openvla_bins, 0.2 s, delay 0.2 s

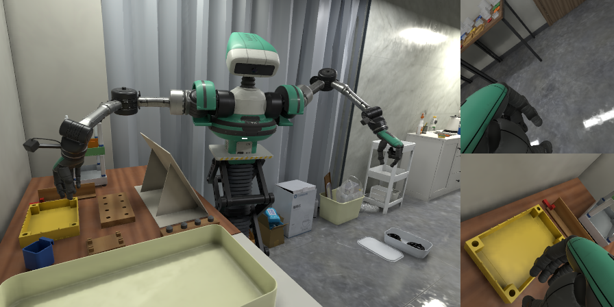R -504 126 774, 4 98 17, -78 -7 62, 26, tips 15 27 124, 21 67 125, 4 67 125, -12 68 122, -28 70 109. L 662 40 1056, -5 97 25, -64 -22 74, 11, tips 15 -28 124, 16 -65 125, 6 -43 74, -10 -41 66, -21 -39 60. Base. Camera 479, 4 -97 -25

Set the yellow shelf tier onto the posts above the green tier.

124 133 135 125 157 134 68 128 128 128 128 128 128 128 128 128 128 128 128 128 128 128 128 128 128 128 128 128 31 128 128 128 128 128 128 128 128 128 128 128 128 128 128 128 128 128 128
